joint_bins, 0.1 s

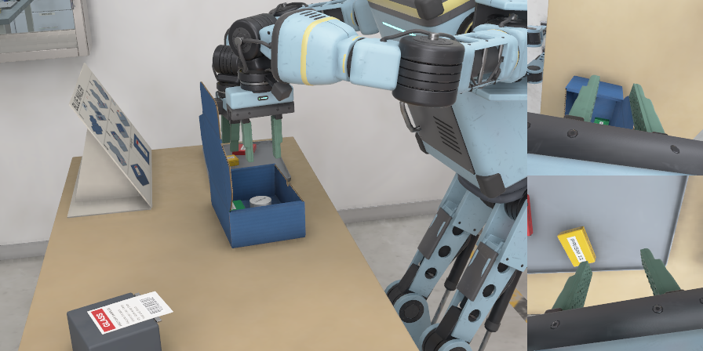R joints 95 58 -84 110 75 -81 47, 472 -296 885, 8 1 -100, -9 100 0, 62. L joints 119 43 -89 97 96 -96 -36, 514 231 1038, -1 0 -100, 100 0 -1, 39. Torso joints 447. Base. Camera 809 1463 1487, -22 -91 -36, -97 25 -5

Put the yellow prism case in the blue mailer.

126 132 128 123 128 131 119 144 128 128 128 128 128 128 128 91 128 128 128 128
